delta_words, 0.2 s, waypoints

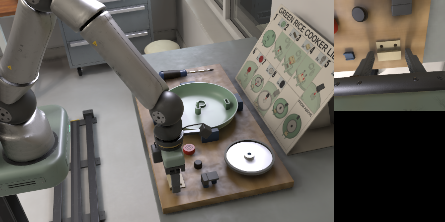R -38 735 691, 0 100 0, 19 0 -98, 62. Camera 778, -4 60 80, 100 7 0

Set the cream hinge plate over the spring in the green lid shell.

R down 2
